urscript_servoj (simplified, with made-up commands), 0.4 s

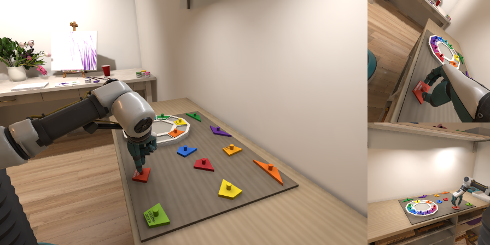R joints 19 30 86 61 -84 -58, 480 -332 53, 0 0 -100, 53 85 0, 22, tips 15 29 124, 24 65 125, 7 66 126, -10 41 66, -21 39 60. Torso joints 357. Base. Camera 250 -825 407, 58 71 -39, 77 -64 -3
servoj([0.3322, 0.5277, 1.5046, 1.0687, -1.4746, -1.0103])
rq_move(196)
set_thumb([0.015, 0.029, 0.124])
set_index([0.024, 0.065, 0.125])
set_middle([0.007, 0.066, 0.126])
set_ring([-0.010, 0.041, 0.066])
set_little([-0.021, 0.039, 0.060])
set_torso([0.357])
set_base([0.000, 0.000, 0.0000])

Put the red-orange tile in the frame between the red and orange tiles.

servoj([0.3390, 0.5059, 1.4430, 1.0525, -1.4485, -1.0593])
rq_move(224)
set_thumb([0.015, 0.034, 0.124])
set_index([0.024, 0.060, 0.125])
set_middle([0.007, 0.060, 0.126])
set_ring([-0.010, 0.041, 0.065])
set_base([0.000, 0.000, -0.0001])
